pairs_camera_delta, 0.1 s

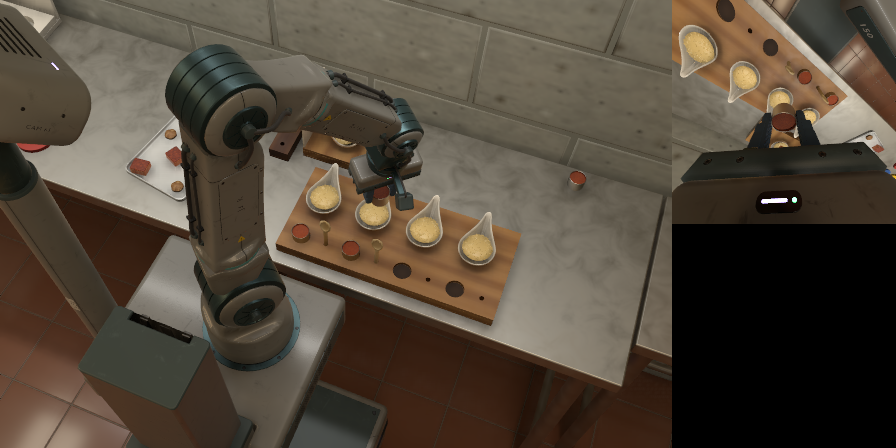R 77 -56 1300, -4 38 92, -94 30 -17, 34. Base. Camera 1279, -1 -53 -85

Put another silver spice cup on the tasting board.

position x=+32 y=+47 z=-2 rotation rx=-0.5 ry=-0.8 rz=-1.5 grip=-3 | base forward=+0 left=+0 turn_left=+0.0
